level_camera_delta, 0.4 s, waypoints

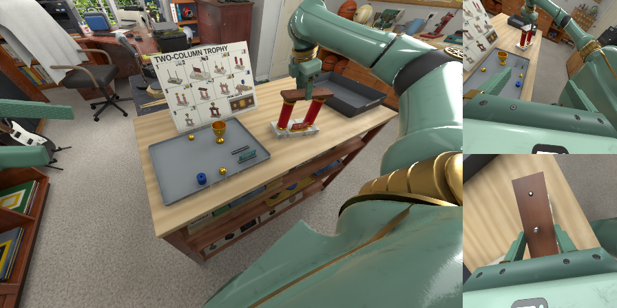R 262 273 535, 33 94 6, 17 1 -99, 55. L -233 129 153, 84 36 39, 47 -15 -87, 110. Camera 456, 0 76 66, 100 0 0

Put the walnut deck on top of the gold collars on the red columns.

R501509500499500501490 L500500501500500500500
